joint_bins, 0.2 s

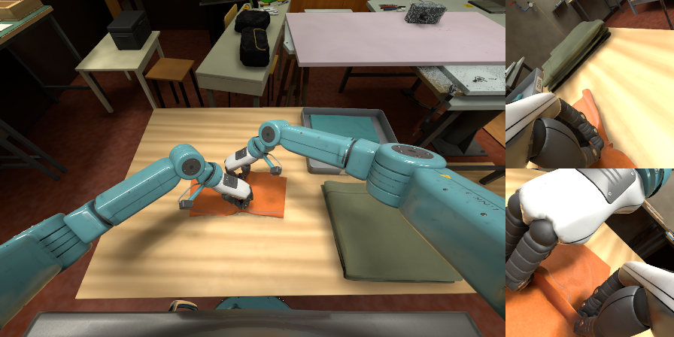R joints 71 8 -86 58 95 -48 -52, 514 46 738, 0 0 -100, 0 100 0, 0, tips 15 39 125, 22 50 126, 7 51 126. L joints 43 27 -56 98 66 -67 -41, 417 44 746, 0 0 -100, 0 100 0, 0, tips 14 -47 121, 23 -54 124, 5 -55 125. Torso joints 259. Base. Head 0 55. Camera 159 0 1303, 57 0 -82, 0 -100 0

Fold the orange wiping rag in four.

128 128 128 128 128 128 128 0 127 127 129 128 128 129 128 128 128 128 128 128 128 128 128 128 0 128 128 128 128 128 128 128 128 128 128 128 128 128 128 128
